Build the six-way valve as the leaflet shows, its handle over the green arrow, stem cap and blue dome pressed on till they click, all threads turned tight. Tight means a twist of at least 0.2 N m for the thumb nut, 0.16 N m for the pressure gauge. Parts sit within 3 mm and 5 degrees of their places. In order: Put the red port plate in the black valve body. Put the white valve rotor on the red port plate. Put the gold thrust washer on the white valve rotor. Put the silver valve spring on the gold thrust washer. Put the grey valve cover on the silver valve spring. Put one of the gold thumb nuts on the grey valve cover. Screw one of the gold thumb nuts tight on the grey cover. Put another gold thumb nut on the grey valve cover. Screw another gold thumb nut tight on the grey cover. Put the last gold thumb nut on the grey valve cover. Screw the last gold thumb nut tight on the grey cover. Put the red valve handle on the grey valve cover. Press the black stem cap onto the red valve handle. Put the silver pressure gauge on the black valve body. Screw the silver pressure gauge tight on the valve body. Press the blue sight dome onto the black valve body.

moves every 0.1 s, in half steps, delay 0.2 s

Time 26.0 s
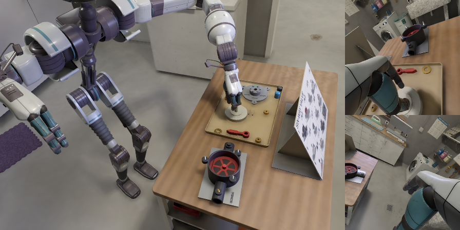C544 R399627370500600500578500437119t521486652i530630654m506630655e277627393 L546728493501600500473500596016t521467653i523417655m509446593e524643627

L500498500
L500488500
L500472500
L500452500e498482504
L500440500e497480505
L500446500e497482505
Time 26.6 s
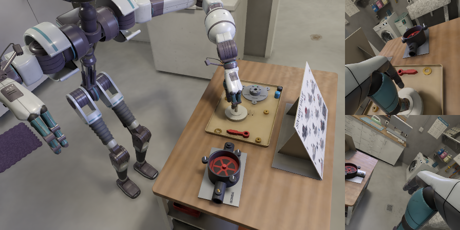C544 R399627370500600500578500437119t521486652i530630654m506630655e277627393 L545725493500600500473500596016t521467653i523417655m509446593e524643628

L500464500
L500480500
hold
hold
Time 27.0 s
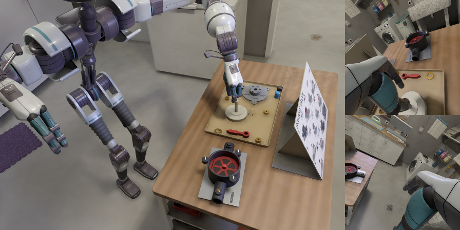C544 R399627370500600500578500437119t521486652i530630654m506630655e277626393 L545716493501600500473500596016t521467653i523417655m509446593e523639629

hold
L500512500
L500526500
L500546500
L503554499
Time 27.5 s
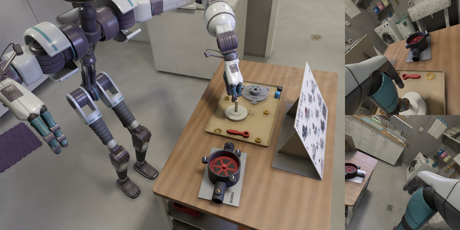C544 R399627370500600500578500437119t521486652i530630654m506630655e277626393 L545715493501600500473500596016t521467653i523417655m509446593e523639629

L512544504
L522516505500498500500
L529486506
L529470506
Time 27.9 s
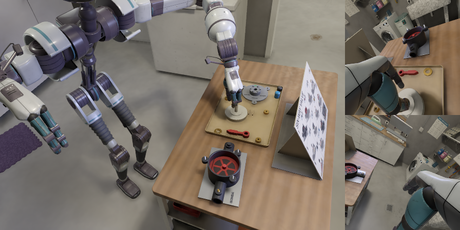C544 R399627370500600500578500437119t521486652i530630654m506630655e277626393 L546724493500600500473500596016t521467653i523417655m509446593e524642628

L524486506
L516516504
L508532502
L502530501
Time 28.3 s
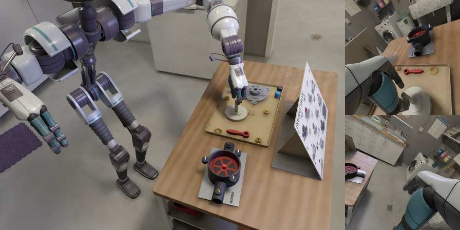C544 R399627370500600500578500437119t521486652i530630654m506630655e277626393 L552721494500600500472500596016t521467653i523417655m509446593e524641628

L500522500
L500516500e503498495
L500508500
hold
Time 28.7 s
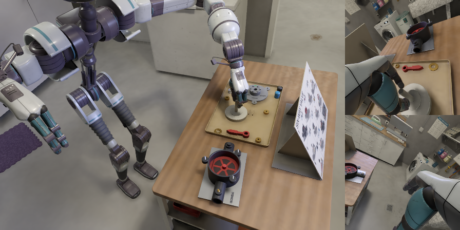C544 R399627370500600500578500437119t521486652i530630654m506630655e277626393 L553727495500600500472500596016t521467653i523417655m509446593e524643628

hold
L500500500
Lt500499500
Lt500496500i500504500
hold
Lt500496500
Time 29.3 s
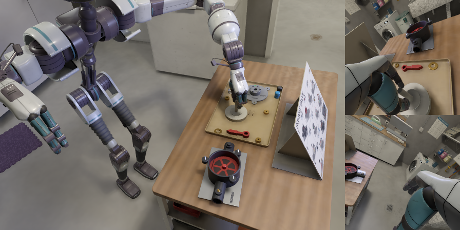C544 R399627370500600500578500437119t521486652i530630654m506630655e277626393 L553728495500600500472500596016t521467653i523417655m509446593e524642627

Lt500497500i500504500
Lt500497500i500504500
Lt500497500
Lt500497500i501504500
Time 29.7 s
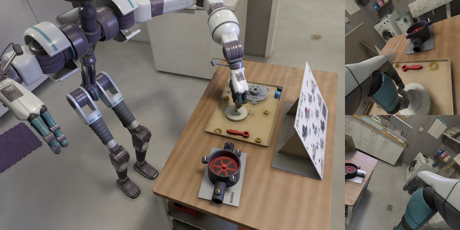C544 R399627370500600500578500437119t521486652i530630654m506630655e277626393 L553728495500600500472500596009t521463653i523421655m509446593e524642627

Lt500497500i501504500
Lt500502500i501504500
Li500502500
Lt501493498i501506498m500500499
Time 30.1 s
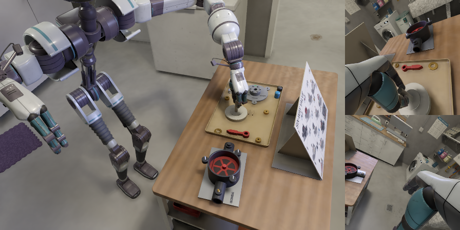C544 R399627370500600500578500437119t521486652i530630654m506630655e277626393 L553728495500600500472500596004t522460653i524426655m509446593e524642627

Lt501484496i502514495m500500496
Lt502478493i503519492
Lt502480494m500500496
Lm500500496
Li503518493m500500496
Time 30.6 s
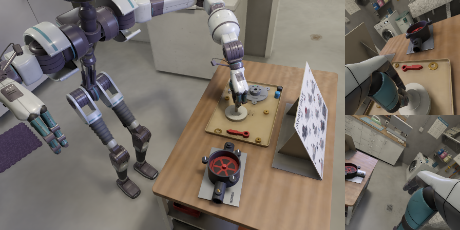C544 R399627370500600500578500437119t521486652i530630654m506630655e277626393 L553728495500600500472500596001t521459652i524428654m509446589e524642627

Lm500500496
Lm500500496
L500498500
L501486498m500500496
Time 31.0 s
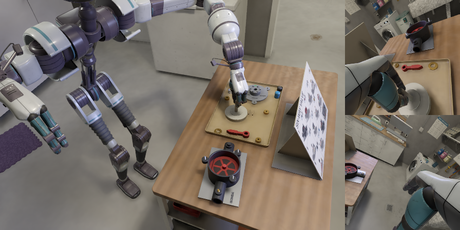C544 R399627370500600500578500437119t521486652i530630654m506630655e277626393 L553728495500600500472500596001t521458653i524428654m509446585e524642627

L498472495
L493460478
L485456460m500499498
L479456437
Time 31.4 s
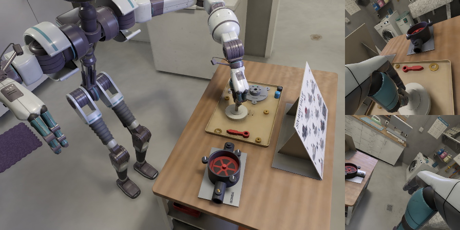C544 R399627370500600500578500437119t521486652i530630654m506630655e277626393 L553727494500600500472500596001t521458653i524428654m509446581e524642627

L475460419502500501500e532494438
L471462408e536492422
L470462403e536492415
L468458402e532494413
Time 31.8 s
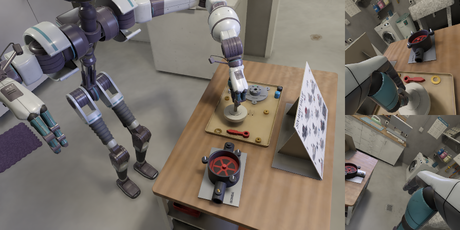C544 R399626370500600500578500437119t521486652i530630654m506630655e277626393 L549717483500600500472500596002t521458653i524428654m509445579e529641619

L467460404e529492409
L468458402e526490407
L468458402e521490407
L468460402e518490405
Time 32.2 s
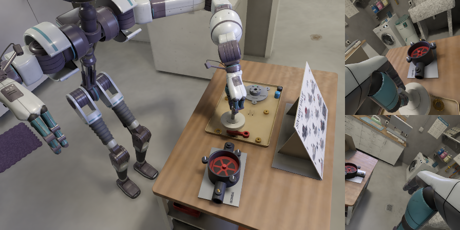C544 R399627370500600500578500437119t521486652i530630654m506630655e277627393 L543710463500600501472499596002t521458653i524428654m509445578e536639601

L470458406e514486408
L472464415e510488413
L475470424e506488424
L476480429e502492427
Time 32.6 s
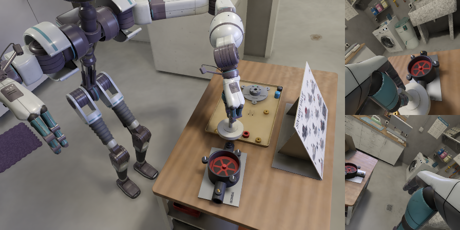C544 R399627370500600500578500437119t521486652i530630654m506630655e277626393 L537702443499600501472499596002t521458653i524428654m509445578e540637581

L475492426e500498426
L473498418e497502415
L470500410e494502409
L474498416e491500418
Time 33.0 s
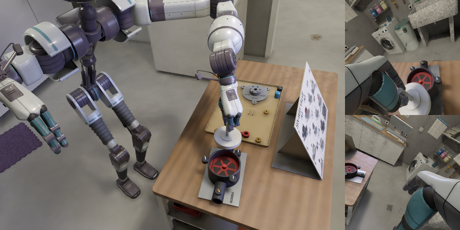C544 R399626370500600500578500437119t521486652i530630654m506630655e277626393 L532697427499600501472499596002t521458653i524428654m509445578e541635566

L479500433e490502432
L485506456e492506455
L490512472e494508468
L496508487
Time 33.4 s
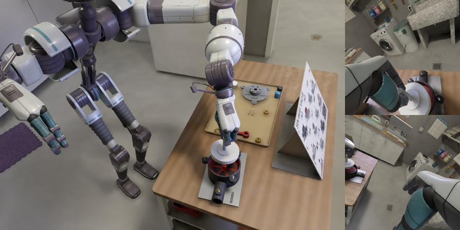C544 R399627370500600500578500437119t521486652i530630654m506630655e277626393 L527698410499600501472498596002t521458653i524428654m509445578e539636548

hold
hold
hold
L501510498
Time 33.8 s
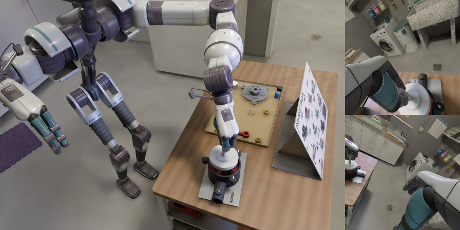C544 R399627370500600500578500437119t521486652i530630654m506630655e277627393 L526700406500600501472499596002t521458653i524428654m509445578e539637544

L504522497502500501500
L504532497
L501534498
L500536500
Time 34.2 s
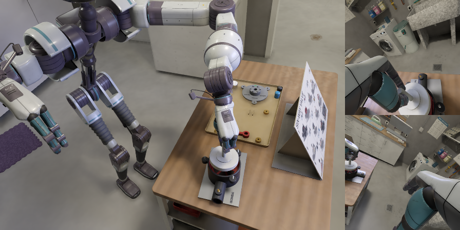C544 R399627370500600500578500437119t521486652i530630654m506630655e277627393 L526702406499600501472499596002t521458653i524428654m509445578e539638544

L500536500
L500536500e498514499
L500540500e498514499
L500532500
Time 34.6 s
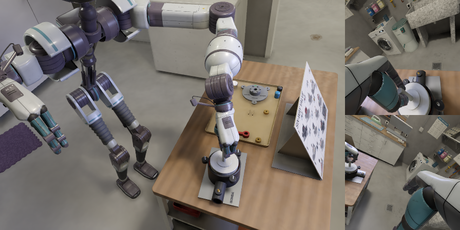C544 R399627370500600500578500437119t521486652i530630654m506630655e277627393 L526709406499600502472498596002t521458653i524428654m509445578e538642543

L500520500
hold
hold
hold
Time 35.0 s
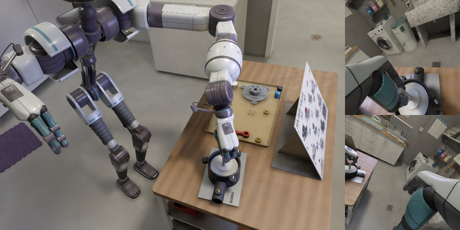C544 R399627370500600500578500437119t521486652i530630654m506630655e277626393 L526715406499600502472498596002t521458653i524428654m509445578e538645543

hold
Lt501490497i501509497
Lt500499500i500500501
Lt500501500i500499500
L500498500
Lt500501500i500500499
L500496500t500501500i500499500
L500490500t500504500i499496500
L500482500t500504500
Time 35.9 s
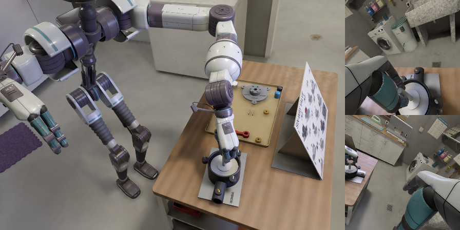C544 R399627370500600500578500437119t521486652i530630654m506630655e277626393 L526715406499600502472498596005t521461653i524426654m509445578e538645543

L500474500i499496500m500500502
L500468500i500497500
L500470500m500501509
L499480502i500498500m500501506
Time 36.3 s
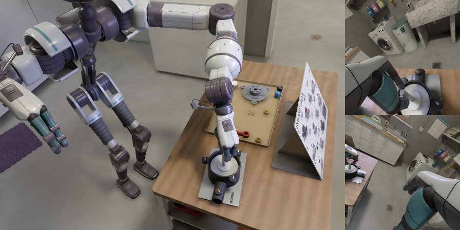C544 R399627370500600500578500437119t521486652i530630654m506630655e277626393 L526711406499600501472498596011t521464653i523422654m509445579e538643543

L500490500m500501509
Lm500500506
Lm500500506
hold
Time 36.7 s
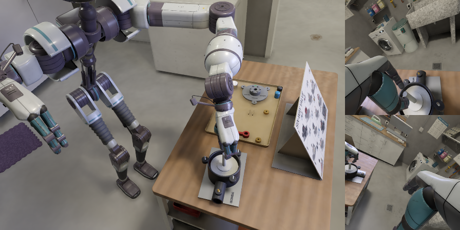C544 R399627370500600500578500437119t521486652i530630654m506630655e277626393 L526707406499600502472498596012t521465653i523419655m509446588e538641544

Lt501500500i500499500
Lt518494500i499485502m499500507
Lt549472490i499456497m498486539
Lt562449472i508424480m495433562
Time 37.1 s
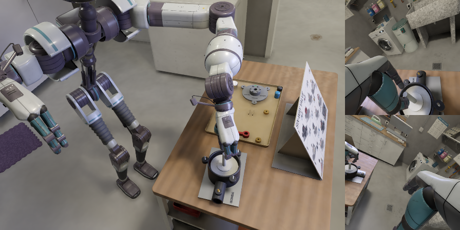C544 R399627370500600500578500437119t521486652i530630654m506630655e277626393 L526707406499600502472498596012t522465653i523418655m509446593e538641543

Lt546432453i510428470m497380535
Lt505430445i511450470m500380493
Lt490455463i509479483m502427470
Lt487479484i505495496m502486490
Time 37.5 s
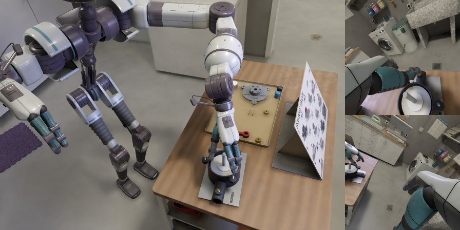C544 R399627370500600500578500437119t521486652i530630654m506630655e277626393 L526707406499600502472498596039t591407619i530339634m504356655e538641543

Lt494499501i499509509m500506505
Lt496516511i490545530m499557525
Lt487533516i488584532m500608501
Lt469546511i493597519m502614457
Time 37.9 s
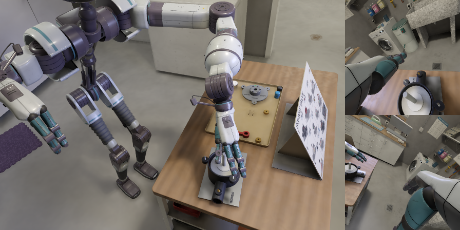C544 R399627370500600500578500437119t521486652i530630654m506630655e277626393 L526707406499600502472498596031t578375593i536329626m506320635e538641543

Lt450549497i499571502m503571444
Lt452551494i502534496
Lt453551494i501513497m501504489
Lt459547490i500507498m500501493
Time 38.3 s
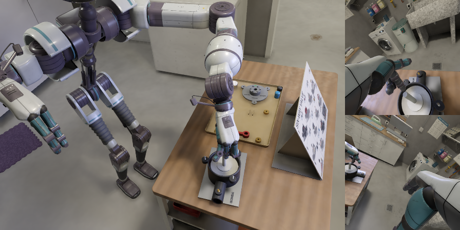C544 R399627370500600500578500437119t521486652i530630654m506630655e277626393 L526707406499600502472498596000t579394606i524425657m508442609e538641543

L500498500t462546489i499506498m500500494
L499488502t460548488i499507498e501486503
L501478507t463547489i498508497
L501480523500502500500t463547489
